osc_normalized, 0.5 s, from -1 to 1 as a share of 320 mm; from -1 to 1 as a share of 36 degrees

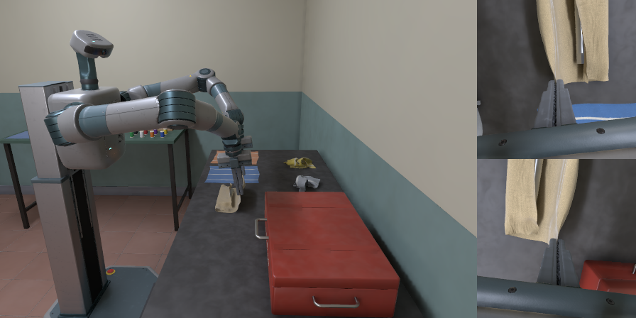R 641 -67 88, 13 6 -99, 99 0 13, 2. L 644 146 88, 13 -5 -99, -99 0 -13, 2. Base. Camera 685 -1274 625, -4 95 -31, 100 4 -1

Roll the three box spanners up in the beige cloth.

[-0.088, 0.001, 0.029, -0.004, -0.088, 0.000, 0.99, -0.099, 0.003, 0.028, -0.013, -0.095, -0.001, 1.00, 0.000, 0.000, 0.000]
